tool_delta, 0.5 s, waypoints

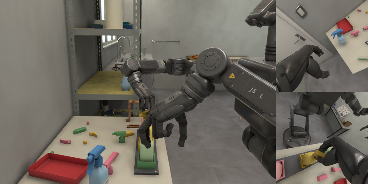R 42 368 1011, -1 100 -1, 69 0 -72, 16, tips 15 30 125, 24 61 126, 7 61 126, -10 40 66, -21 39 60. L 68 272 526, 0 100 0, 100 0 -2, 68, tips 15 -5 124, 24 -88 125, 6 -89 125, -10 -40 66, -22 -39 59. Base. Camera 564, 0 26 97, 100 0 0

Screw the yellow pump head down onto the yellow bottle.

R500499501501500578484t502515495i498492497m499491496r500500496l501501496 L500500500500500500501t500500500i500500500m500500500r500500499l500500500 B500500500
